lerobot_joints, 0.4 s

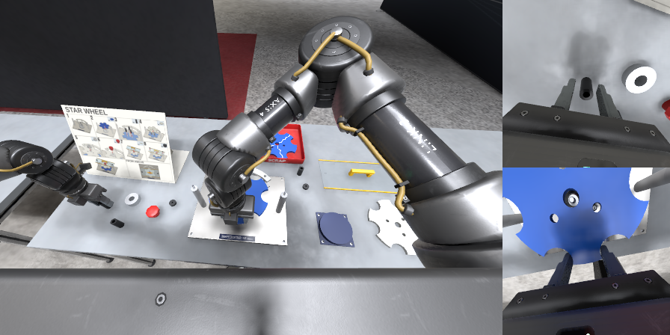R joints 103 -15 -107 120 -66 1 49, 296 48 132, 0 1 -100, -8 -100 -1, 51. L joints 88 75 -117 92 -61 -2 -78, 396 583 20, 0 0 -100, -8 -100 0, 40. Torso joints 785. Base. Head 0 54. Camera 123 0 639, 58 0 -81, 0 -100 0
{"right_j1.pos": 103.2, "right_j2.pos": -15.5, "right_j3.pos": -106.8, "right_j4.pos": 120.1, "right_j5.pos": -65.8, "right_j6.pos": 1.0, "right_j7.pos": 48.6, "right_grip.pos": 47, "left_j1.pos": 88.1, "left_j2.pos": 74.9, "left_j3.pos": -117.5, "left_j4.pos": 92.4, "left_j5.pos": -60.8, "left_j6.pos": -1.6, "left_j7.pos": -77.6, "left_grip.pos": 37, "t1.pos": 785.3, "forward.pos": 0.0, "left.pos": 0.0, "turn_left.pos": 0.0, "pan.pos": -0.1, "tilt.pos": 54.3}

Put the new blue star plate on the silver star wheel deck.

{"right_j1.pos": 102.0, "right_j2.pos": -16.2, "right_j3.pos": -108.1, "right_j4.pos": 119.5, "right_j5.pos": -65.9, "right_j6.pos": -0.4, "right_j7.pos": 48.5, "right_grip.pos": 38, "left_j1.pos": 88.1, "left_j2.pos": 74.9, "left_j3.pos": -117.5, "left_j4.pos": 92.5, "left_j5.pos": -60.8, "left_j6.pos": -1.7, "left_j7.pos": -77.6, "left_grip.pos": 37, "t1.pos": 785.4, "forward.pos": 0.0, "left.pos": 0.0, "turn_left.pos": 0.0, "pan.pos": -0.1, "tilt.pos": 54.3}
